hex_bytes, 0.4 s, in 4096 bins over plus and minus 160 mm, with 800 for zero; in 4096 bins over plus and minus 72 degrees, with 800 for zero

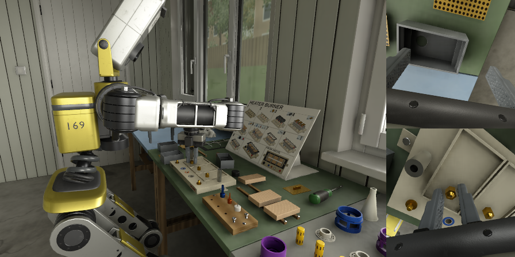R -8 361 912, 0 100 0, 94 0 -33, 22. L -171 336 1151, 0 100 0, -91 0 -41, 110. Base. Camera 398, 0 23 97, 100 1 0

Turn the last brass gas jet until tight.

8008008008008007F8E93800800800800800800000800800800
